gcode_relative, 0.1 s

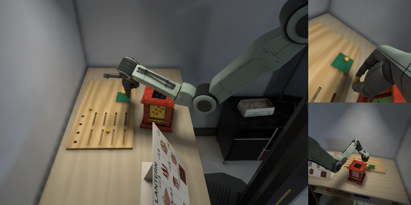R 681 -35 138, 1 1 -100, 33 -95 -1, 4, tips 20 39 148, 22 71 150, 8 53 79, -13 49 71. Base. Camera 228 728 846, 28 -70 -66, -91 -40 3

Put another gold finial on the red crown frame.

G91 G1 X-13.2 Y6.0 Z16.6 A0.0 B-0.1 C2.7 S0.0
